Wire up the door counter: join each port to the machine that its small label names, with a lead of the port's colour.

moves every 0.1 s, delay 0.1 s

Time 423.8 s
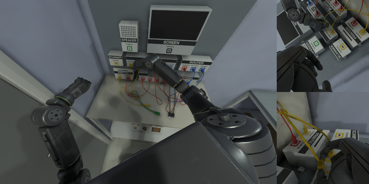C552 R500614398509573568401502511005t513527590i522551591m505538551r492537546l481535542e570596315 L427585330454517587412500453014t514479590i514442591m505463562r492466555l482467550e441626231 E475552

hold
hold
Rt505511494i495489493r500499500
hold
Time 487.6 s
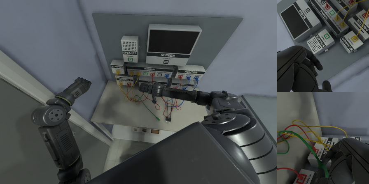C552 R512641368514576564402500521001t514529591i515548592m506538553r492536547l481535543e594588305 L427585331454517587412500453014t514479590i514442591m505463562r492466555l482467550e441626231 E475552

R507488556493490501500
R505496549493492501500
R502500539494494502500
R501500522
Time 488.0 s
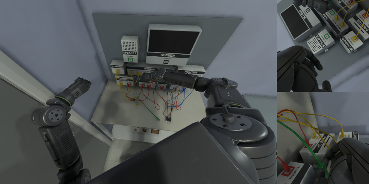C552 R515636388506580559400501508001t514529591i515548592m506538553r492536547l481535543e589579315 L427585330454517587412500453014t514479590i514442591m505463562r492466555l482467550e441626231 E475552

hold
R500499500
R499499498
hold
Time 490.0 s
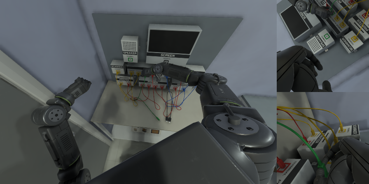C552 R515637397502586552400499505001t515529591i515548592m506538553r492536547l481535543e582579320 L427585331454517587412500453014t514479590i514442591m505463562r492466555l482467550e441626231 E475552

R499498499
R500498500500504499500
R500499502501508499500
R501499502504508498500e500496502
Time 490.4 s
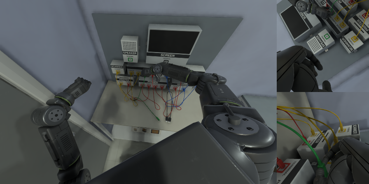C552 R514637397503586551400499507001t515529591i515548592m506538553r492536547l481535543e581579320 L427585330454517587412500453014t514479590i514442591m505463562r492466555l482467550e441626231 E475552

R501499501507506499500
R501499501507503499500
hold
hold
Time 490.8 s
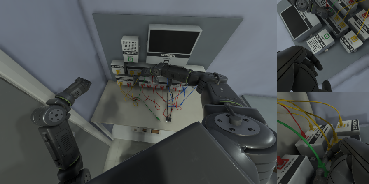C552 R515636398508582556401500515001t516529591i515548592m506538553r492536547l481535543e583578320 L427585331454517587412500453014t514479590i514442591m505463562r492466555l482467550e441626231 E475552

R501499500
hold
hold
hold
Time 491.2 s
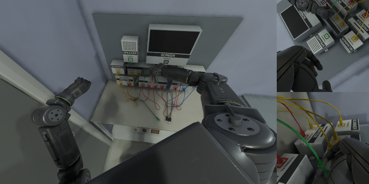C552 R515636398509582557401500515001t516529591i515548592m506538553r492536547l481535543e583578319 L427585330454517587412500453014t514479590i514442591m505463562r492466555l482467550e441626231 E475552

hold
hold
hold
hold
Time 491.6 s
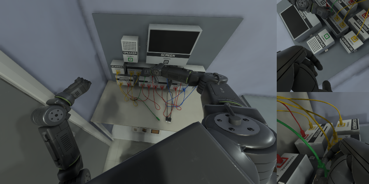C552 R515636398509582557401500515001t515529591i515548593m506538553r492536547l481535543e583578319 L427585330454517587412500453014t514479590i514442591m505463562r492466555l482467550e441626231 E475552

hold
hold
R500499500
R500498501
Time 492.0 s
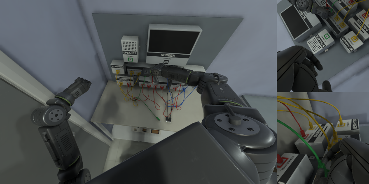C552 R515636398509582557401500515001t515529591i515548593m506538553r492536547l481535543e583578319 L427585330454517587412500453014t514479590i514442591m505463562r492466555l482467550e441626231 E475552

R500498503
R500498504
R501499504
R501499505
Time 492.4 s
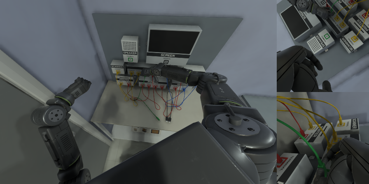C552 R515636400509582557401500515001t516529591i515548593m506538553r492536547l481535543e582578320 L427585331454517587412500453014t514479590i514442591m505463562r492466555l482467550e441626231 E475552

R501500505
R502500506 L500500500
hold
R501500504
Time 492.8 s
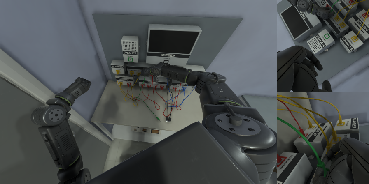C552 R515636401509582557401500515001t517529591i516548592m506538553r492536547l481535543e581578321 L427585331454517587412500453014t514479590i514442591m505463562r492466555l482467550e441626232 E475552

hold
hold
hold
hold
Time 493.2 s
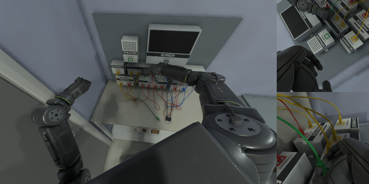C552 R515636401509582557401500515001t518529591i516548592m506538553r492536547l481535543e581578321 L427585331454517587412500453014t514479590i514442591m505463562r492466555l482467550e441626232 E475552

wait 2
R500500501t500521486i504480485
R499499500t500508496i502492496
R499499499t500499500i500501500
hold
R499500494496499500500t500498500i499503500
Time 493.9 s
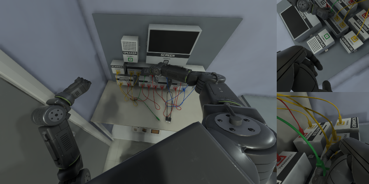C552 R515636401509581557401500515001t518529591i517548592m506538553r492536547l482535543e581578321 L427585331454517587412500453014t514479590i514442591m505463562r492466555l482467550e441626231 E475552

R498501489493498501500t499498500i499503500
R498501485491497501500t499496500i499505500m500500501r500499501l500500501
R498500485492497501500t498497500m500499505r500500503l500500502
R499499489t498499499i500502499m500500505r500499504l500499503
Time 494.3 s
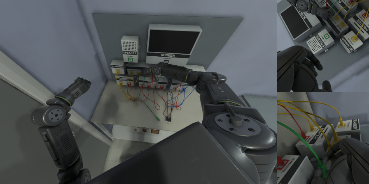C552 R514637398507585552401500513006t517526591i515552592m506538553r492536547l481535543e581577320 L427585330454518587412500453014t514479590i514442591m505463562r492466555l482467550e441626231 E475552

R499499494497499500500i500500499m500500505r500497504l501498505
Rt499501500m499500505r500498504
Rt499501500l500500502
Rr500500502l500500501
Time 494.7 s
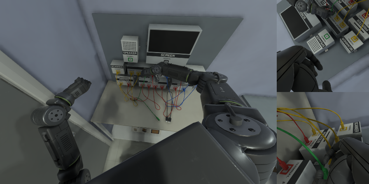C552 R514637395506588548401501511008t516525590i515553592m506537559r492533552l482533548e582577320 L427585330454517587412500453014t514479590i514442591m505463562r492466555l482467550e441626231 E475552

Rm500500501r500500502l500500501
hold
R500498497
R499498497
R499498497
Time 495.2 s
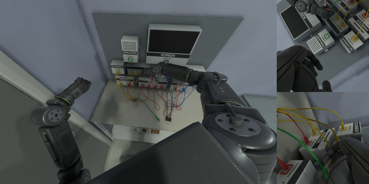C552 R514637395506588548401501511007t515525590i515554592m505537562r492533555l482533549e582577320 L427585330454517587412500453014t514479590i514442591m505463562r492466555l482467550e441626231 E475552

hold
hold
Rt500502500i500497500
Rt499504500i500495500
Rt500504500
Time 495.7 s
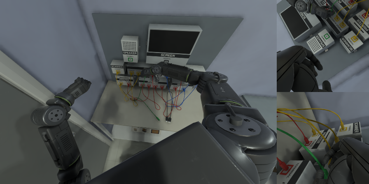C552 R514637395506588548401501511006t515526590i515552592m505537562r492533555l482533549e582577320 L427585330454517587412500453014t514479590i514442591m505463562r492466555l482467550e441626231 E475552

Rt500503500i501495500
Rt500502500i501495500
Rt500502500i501495500
Rt500503500i500495500
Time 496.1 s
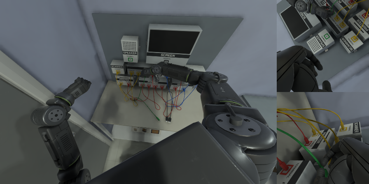C552 R514637395506588548401501511000t515530590i516546592m505537562r492533555l482533549e582577320 L427585330454517587412500453014t514479590i514442591m505463562r492466555l482467550e441626231 E475552

Rt500500499i500498499
Rt501504498i501495497m500500499r500500499
Rt501507496i502493495m500500497r500500498l501500498
Rt501508496i502492495
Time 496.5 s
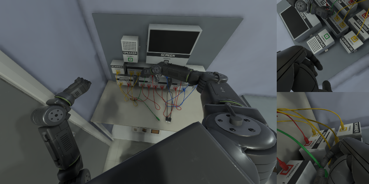C552 R514637395506588548401501511000t515529591i516545592m505537561r492533555l482533549e582577320 L427585330454517587412500453014t514479590i514442591m505463562r492466555l482467550e441626231 E475552

R500498498m500500497r500500497
R501498498m500500497l500500498
R501498499i496495497r500500498
R501499501m500500497r500500498l500500498
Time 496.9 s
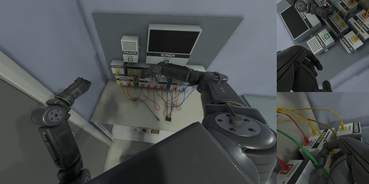C552 R514636395506588548401501511000t515530591i521543591m505537557r492533552l482533547e582577320 L427585330454517587412500453014t514479590i514442591m505463562r492466555l482467550e441626231 E475552

R500499503t500507497i497496497r500500498
R501499504t500508497i500493496m500500498r500500498l500501498
R501499505m500500498r500501498
R502500506l500501498
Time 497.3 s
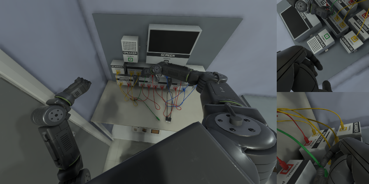C552 R515637396506588548401501511000t515530591i516545592m505537555r492533549l482534545e582577321 L427585331454517587412500453014t514479590i514442591m505463562r492466555l482467550e441626231 E475552

R502500506m500501498
R503500506
R503499506r500501499l500501499
hold
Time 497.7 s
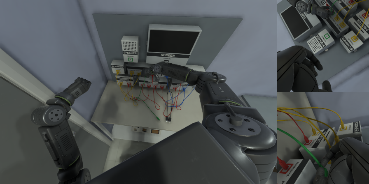C552 R515637397506588548401501511000t516530590i516545592m505538553r492534548l482535543e581577321 L427585331454517587412500453014t514479590i514442591m505463562r492466555l482467550e441626232 E475552

hold
hold
Rr499501499
hold
R501499504
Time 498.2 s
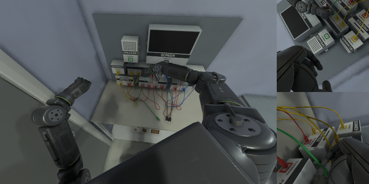C552 R515637398506588548401501511000t516530590i516545592m505538552r492535547l482535543e581577321 L427585331454517587412500453014t514479590i514442591m505463562r492466555l482467550e441626232 E475552

R501499505
hold
hold
hold
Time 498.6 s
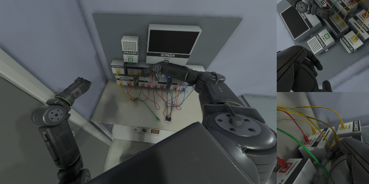C552 R515637398506588548401501511000t516530590i516545592m505538552r491536547l482536543e580578322 L427585331454517587412500453014t514479590i514442591m505463562r492466555l482467550e441626232 E475552

hold
R500499501
R499498497
R498498496
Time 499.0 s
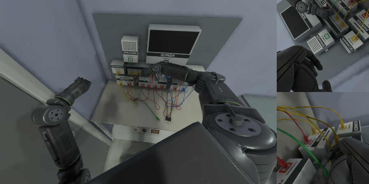C552 R515637398506588548401501511000t516530590i516545592m505538552r491536547l482536543e580578322 L427585331454517587412500453014t514479590i514442591m505463562r492466555l482467550e441626232 E475552

R498498495
hold
hold
Rt500506497i501494497
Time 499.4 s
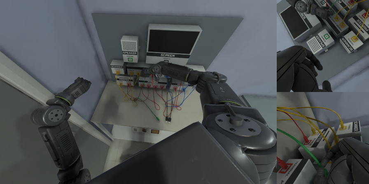C553 R514636396506588548401501511000t515530591i516544592m505538552r491536547l482536543e581577320 L427585330454518587412500453014t514479590i514442591m505463562r492466555l482467550e440626230 E475552

Rt501507496i501494496
Rt501508496i502493495
hold
Rt500505497i500497497m500500502r500500501l501499502
Rt500498499i496505499m500498506r500499503
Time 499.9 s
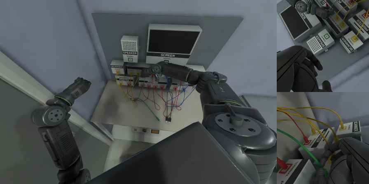C553 R514636396506588548401501511000t515530591i519544592m505538552r491536547l482536543e581577320 L427585330454517587412500453014t514479590i514442591m505463562r492466555l482467550e440626230 E475552

Rt500494501i496511500m500500507r500498507l501497505
Rt500493501i498511500m500500505r500499505l501498506
Rt500495500i498507500m500500505
Rt500498499i499503500r500500502l500500502
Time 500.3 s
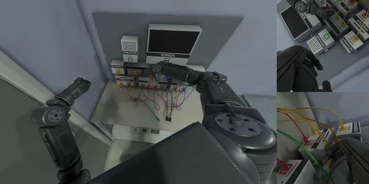C552 R514636396506588548401501511007t514525591i516553592m505537559r491534552l482533547e582577320 L427585330454517587412500453014t514479590i514442591m505463562r492466555l482467550e441626231 E475552

Rl500500501
Rr500500502
hold
R500498497r500500501
R499490492
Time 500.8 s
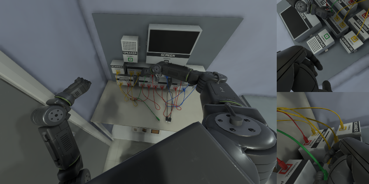C552 R514636396506588548401501511010t514523590i515556592m505536562r491534555l482533550e581577320 L427585330454517587412500453014t514479590i514442591m505463562r492466555l482467550e441626231 E475552

R498482485
R496475472
R496475460498501501500
R497482451491504502500e522486490
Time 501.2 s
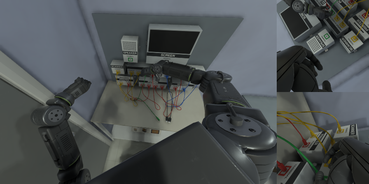C552 R514632392506588548401501511010t514523590i515556592m505536562r491534555l482533550e585575319 L427585330454517587412500453014t514479590i514442591m505463562r492466555l482467550e441626230 E475552

R500493447483508504500e519488490
R506507448478513507500
R513519450476517509500
R520527453477521512500
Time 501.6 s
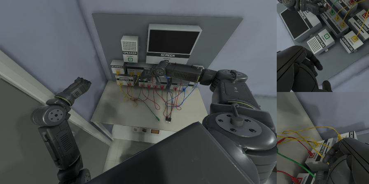C552 R514628375505594534402499519010t514523590i515556592m505536562r491534555l482533550e593570315 L427585330454517587412500453014t514479590i514442591m505463562r492466555l482467550e441626231 E475552

R524531453478523513500
R526533453480523513500
R526533453480523513500
R526534453480523513500
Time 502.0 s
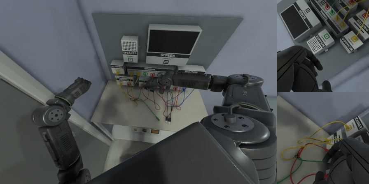C552 R521639358496600507411493546010t514523590i515556592m505536562r491534555l482533550e602569307 L427585330454517587412500453014t514479590i514442591m505463562r492466555l482467550e441626231 E475552

R525534454480523514500
R525534454481524514500
R525533455482524513500
R521529460485522510500
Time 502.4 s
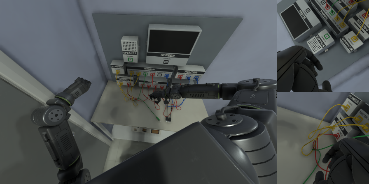C552 R530651342479597487429494570010t514523590i515556592m505536562r491534555l482533550e608568299 L427585331454517587412500453014t514479590i514442591m505463562r492466555l482467550e440626231 E475552

R516524468488521508500
R512521474491521506500
R511520479495525504500e510528460
R511519483497529502500e507537449
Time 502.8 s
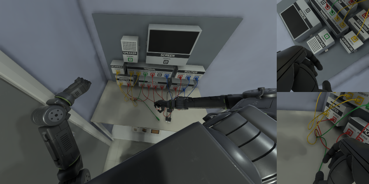C552 R536660330464591480450499587010t514523590i515556592m505536562r491534555l482533550e612572291 L427585331454517587412500453014t514479590i514442591m505463562r492466555l482467550e440626231 E475552

R511518487499533500500e502542442
R510518489500534499500
R509518490500534498500
R507518490500534498500
